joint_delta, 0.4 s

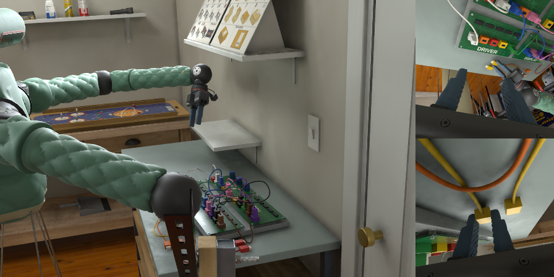R joints 75 44 -107 124 55 -29 12, 583 21 23, 14 69 -71, -98 19 -1, 19. L joints 85 52 -81 96 -64 91 55, 767 244 274, -30 -39 -87, 21 -92 33, 50. Torso joints 774. Base. Camera 262 -1561 745, 28 92 -28, 95 -31 -5

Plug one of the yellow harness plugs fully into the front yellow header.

R559510507552492435504482 B500500500
